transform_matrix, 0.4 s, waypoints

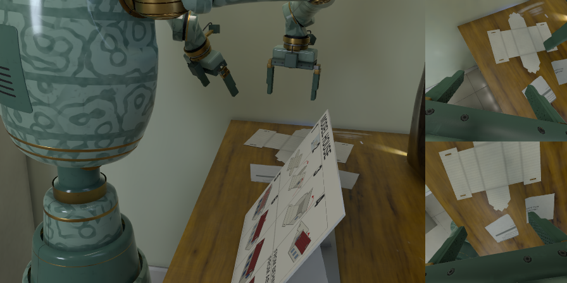R 537 -215 193, 0 1 -100, 36 -93 -1, 110. L 420 -55 197, 56 -6 -83, -10 -99 0, 110. Base. Camera -559 -959 566, 68 64 -37, 69 -72 3
right matrix: 0.935 0.355 0.004 0.537 0.355 -0.935 0.007 -0.215 0.007 -0.005 -1.000 0.193; gripper: 0.110
left matrix: 0.824 -0.103 0.557 0.420 -0.085 -0.995 -0.057 -0.055 0.560 0.000 -0.828 0.197; gripper: 0.110
base: 0.000 0.000 0.000

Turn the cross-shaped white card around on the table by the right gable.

right matrix: 0.935 0.355 0.004 0.537 0.355 -0.935 0.008 -0.215 0.007 -0.006 -1.000 0.099
left matrix: 0.824 -0.101 0.557 0.420 -0.084 -0.995 -0.056 -0.055 0.560 -0.001 -0.828 0.103
base: 0.000 0.000 0.001
